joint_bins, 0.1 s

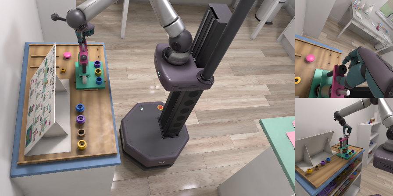R joints 39 48 61 89 -67 99 142, 523 -116 228, 0 -1 -100, -34 -94 1, 24, tips 15 20 125, 15 74 126, 6 44 74, -10 39 64, -22 39 58. Torso joints 728. Base. Camera 546 880 1116, -25 -55 -79, -97 19 17

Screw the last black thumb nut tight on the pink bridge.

143 122 137 145 114 105 100 64 128 128 128 128 128 128 128 128 128 128 128 128 128 128 128 128 128 128 128
